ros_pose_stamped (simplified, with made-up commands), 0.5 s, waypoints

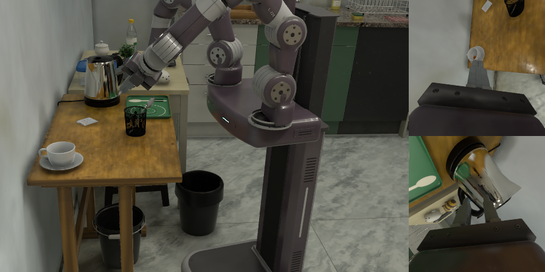R 357 -597 905, 42 -78 -46, 85 17 49, 30. L 455 16 1056, 39 -64 -66, -72 23 -65, 0. Base. Camera 696 1346 1512, -32 -85 -41, -94 33 4
right_pose: {position: {x: 0.3574, y: -0.5965, z: 0.9046}, orientation: {x: 0.631, y: 0.577, z: -0.125, w: 0.504}}
right_gripper: {position: 0.0303}
left_pose: {position: {x: 0.4547, y: 0.0163, z: 1.0558}, orientation: {x: -0.465, y: 0.785, z: -0.411, w: 0.005}}
left_gripper: {position: 0.0000}
base: {forward: 0.0000, left: 0.0000, turn_left: 0.000}

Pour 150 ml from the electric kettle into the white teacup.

right_pose: {position: {x: 0.2983, y: -0.6925, z: 0.9091}, orientation: {x: 0.390, y: 0.703, z: -0.236, w: 0.546}}
left_pose: {position: {x: 0.4541, y: 0.0158, z: 1.0559}, orientation: {x: -0.464, y: 0.784, z: -0.412, w: 0.006}}
base: {forward: 0.0003, left: 0.0003, turn_left: 0.000}
